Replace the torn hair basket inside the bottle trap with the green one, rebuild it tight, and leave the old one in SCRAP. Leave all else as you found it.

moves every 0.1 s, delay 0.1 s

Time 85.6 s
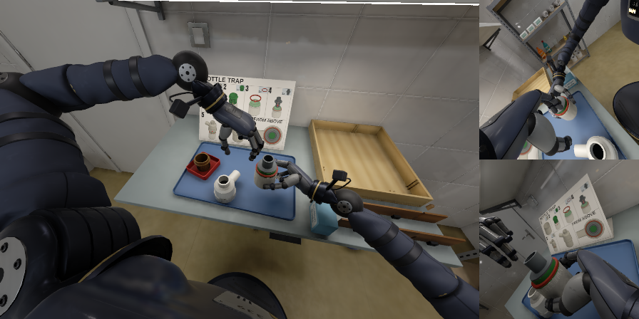C548 R525605327403524505505500600061t515508625i523583625m506584625r490542556l478542550e616604235 L500584328501600498401501514054t515488624i524419625m507419625r490459566l479461560e397542318

L478542500501484501500
L481540500501486501500
Rt503537493i499481498m500483497 L487531500501491500500
L493520500501495500500
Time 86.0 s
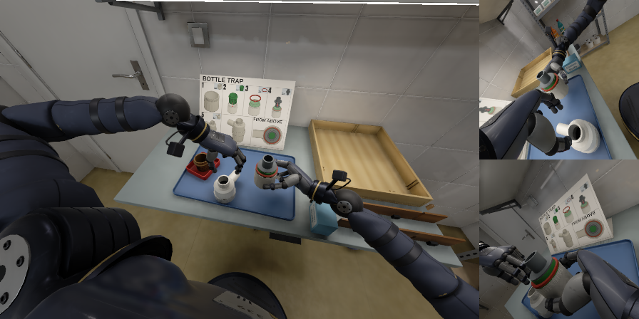C548 R525605327403524505505500600061t515508625i523583625m506584625r490542556l478542550e616604235 L491602328500600500400500491054t515488624i524419625m507419625r490459566l479461560e389551310

L497510500
L499504500
L500501500
hold
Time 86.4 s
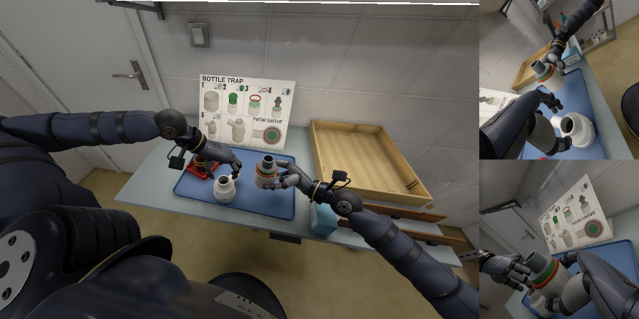C548 R525605327403524505505500600061t515508625i524583625m506584625r490542556l478542550e615604235 L490606328500600500401500488054t515488624i524419625m507419625r490459566l479461560e388552309

hold
L500503500
L499507500
L499513500499499500500
L499516500
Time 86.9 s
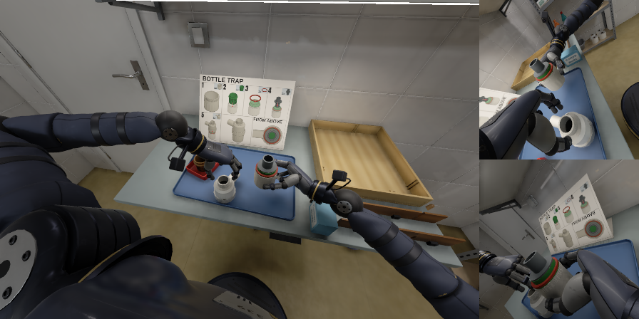C548 R525605327403524505505500600061t515508625i524583625m506584625r490542556l478542550e615604235 L490608328500600500401500488054t515488624i524419625m507419625r490459566l479461560e389552309

L499513500500500501500
L500508500
hold
L500501500
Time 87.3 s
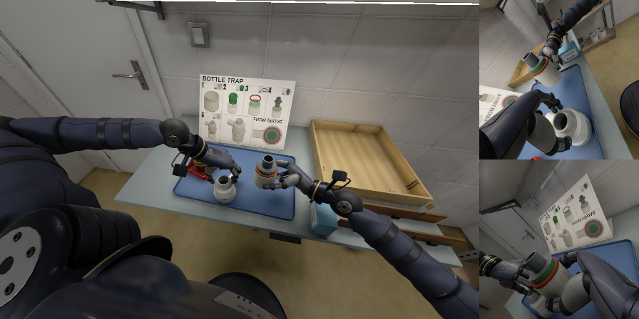C548 R525605327403524505505500600061t515508625i524583625m506584625r490542556l478542550e616604235 L490613328499600500401499488054t515488624i524419625m507419625r490459566l479461560e389553310

hold
Lt500490500i500509500m500508500
Lt500487500i500512500m500512500
Lt500492500i500508500m500508500
Lt501491499i499503499m500503499l500499499
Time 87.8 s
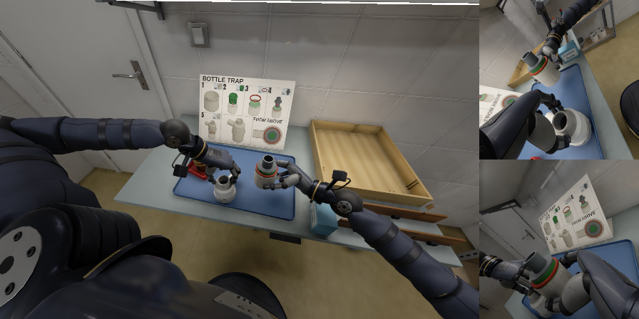C548 R525605327403524505505500600061t515508625i524583625m506584625r490542556l478542550e615604235 L490613328499600500401499488037t515479624i524427626m507427625r490459566l479461560e389553310

Lt502479495i498508498m499508497r500500497l501499498
Lt503467489i498515496m499514495l501500497
Lt503468488i498516496m499515494r500500497l501500497
Lt503468488i498519495m500518494r500500497
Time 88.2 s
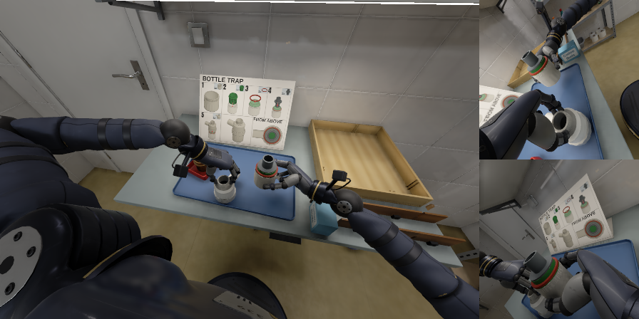C548 R525605327403524505505500600061t515508625i524583625m506584625r490542556l478542550e616604235 L490613328499600500401499488034t515476624i524427625m506427625r490459563l479461557e389553310

Lt503470489m500517494r500500497l501500498
Lt502472491i498518496m500516495l500500498
Lt502473491i498516496m500515495r500500497l500500498
L500498500t502477493i498513497m500513496l500500498
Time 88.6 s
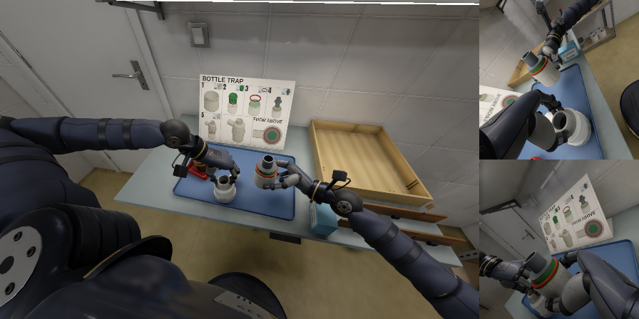C548 R525605327403524505505500600061t515508625i524583625m506584625r490542556l478542550e616604235 L490613328499600500401499488033t515476624i524428625m506428625r490460560l479461555e389553310

L500494500t502479494i498512497m500511497r500499497l500499498
L500487499t502481495i498511498m500510497l500499498
L500478499t501482495i499510498
L501468500500499500500r499499499l500499499
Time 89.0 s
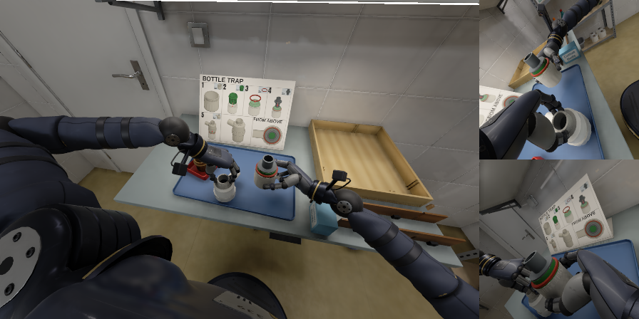C548 R525605327403524505505500600061t515508625i524583625m506584625r490542556l478542550e616604235 L490609328499600500401499488034t515477624i524428625m506427625r490459557l479460552e389552309

L502461500500498500500
L505456499500492500500t502480495i498511498m500511497l500499499
L509453499500483500500t502478494i498512497r500499499e507484507
L514452499500474500500e513474513
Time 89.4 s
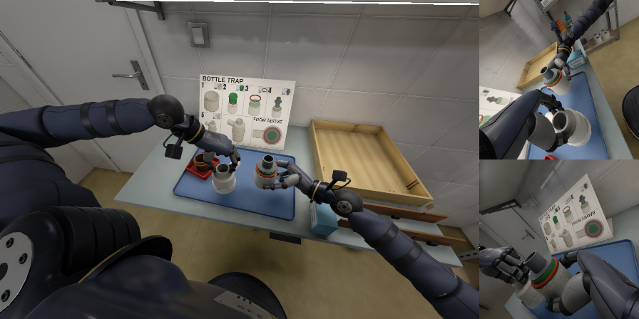C548 R525605327403524505505500600061t515508625i524583625m506584625r490542556l478542550e616604235 L491592328500600500402500479034t514477624i524428625m506428625r490458557l478459551e390548310

L518451499500468500500r500499499
L520451498499465500500
L522449498499463500500
L523448499500461500500e545437514
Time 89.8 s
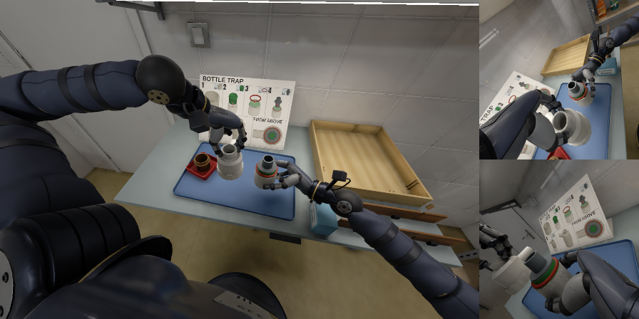C548 R525605327403524505505500600061t515508625i524583625m506584625r490542556l478542550e616604235 L498572328500600499422499437034t514477624i524428625m506428625r490457556l478458551e401531318

L523449498500459500500e551433505
L523455498500459500500e554437498
L523465498500460500500e556445494
L523478499500459500500e559453491
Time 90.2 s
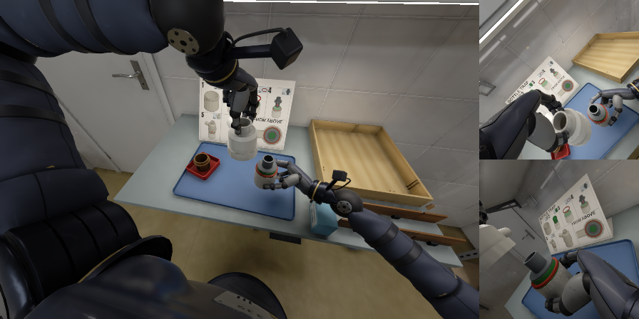C548 R525605327403524505505500600061t515508625i524583625m506584625r490542556l478542550e615604235 L508552327500600500470500405034t514477624i524428625m506428625r490457556l478458551e423505318

L524490499500457500500e562461489
L524497499500457500500e563470488
L523499499500459501500e560478488
L520504499500464501500e552483486
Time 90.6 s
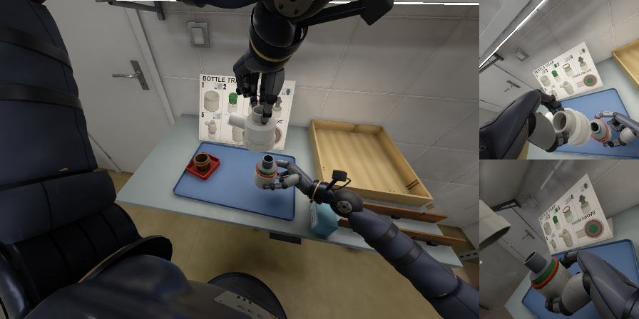C548 R525605327403524505505500600061t515508625i524583625m506584625r490542556l478542550e615604235 L518547327500600499531500405034t514477624i524428625m506428625r490457556l478458551e449491313

L516513499501471500500e543487485
L510523499501480500500e531495492
L505533500500490500500e520503503
L501537500
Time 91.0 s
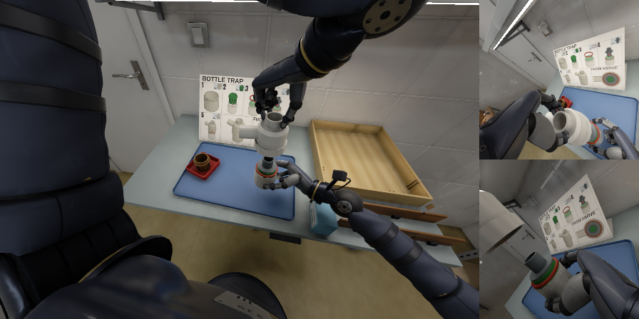C548 R525605327403524505505500600061t515508625i524583625m506584625r490542556l478542550e615604235 L524554326499600500564501423034t514477624i524428625m506428625r490457556l478458551e463489311

L500535500
L500526500500500499500
L500515500
L500507499
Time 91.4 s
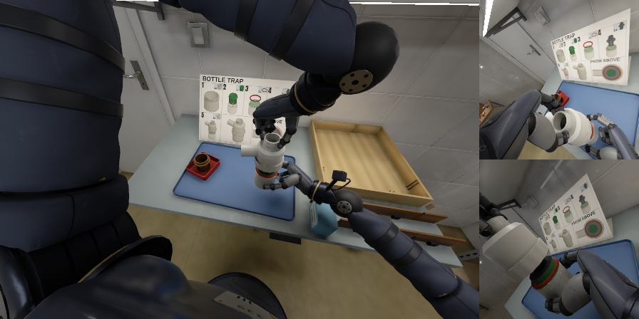C548 R525605327403524505505500600061t515508625i524583625m506584625r490542556l478542550e615604235 L524568326500600500565500424034t514477624i524428625m506428625r490457556l478458551e466492314

L499503499
L499502500
hold
hold
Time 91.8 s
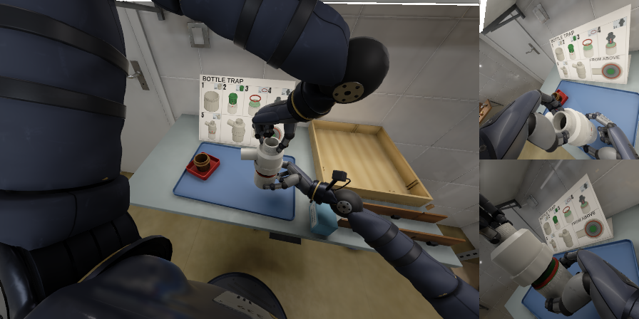C548 R525605327403524505505500600061t515508625i524583625m506584625r490542556l478542550e615604235 L524570326500600500565500424034t514477624i524428625m506428625r490457556l478458551e467492314

hold
L502500501500500501500
L503502502499500502500
L502505501
L500508500
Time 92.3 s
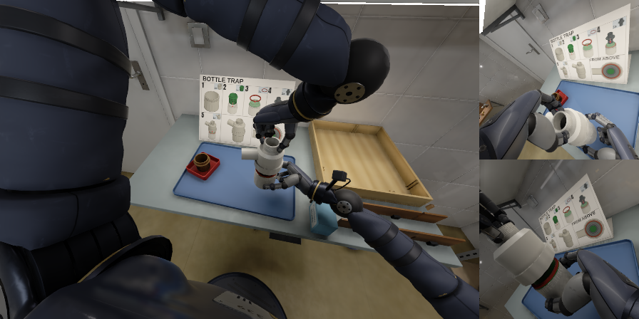C548 R525605327403524505505500600061t515508625i524583625m506584625r490542556l478542550e615604235 L525570327498600499565500424034t514477624i524428625m506428625r490457556l478458551e468493315

L499510500
L499511500
L500511499
L500510499
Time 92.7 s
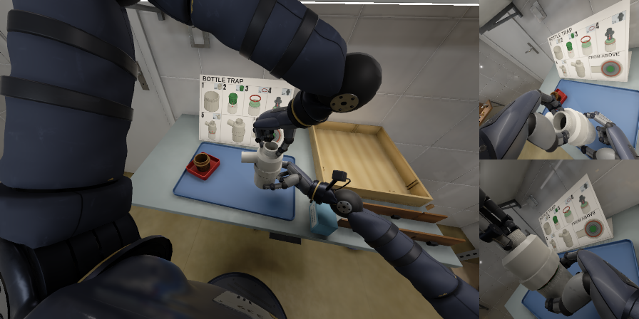C548 R525605327403524505505500600061t515508625i524583625m506584625r490542556l478542550e616604235 L525575327498600499565500424034t514477624i524428625m506428625r490457556l478458551e470495316

L500508500
L500506500
hold
hold
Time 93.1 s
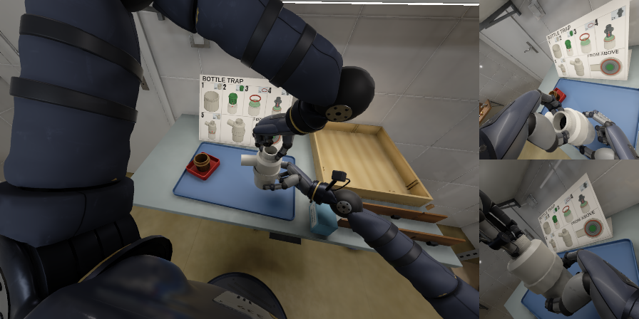C548 R525606327403524504505501600061t515508625i523584625m506584625r490542556l478542550e615604235 L525577327498600499565501424034t514477624i524429625m506428625r490457556l478458551e470496317

hold
L500502500500504500500
L499502500500509500500
L499502499499520500500e486499501
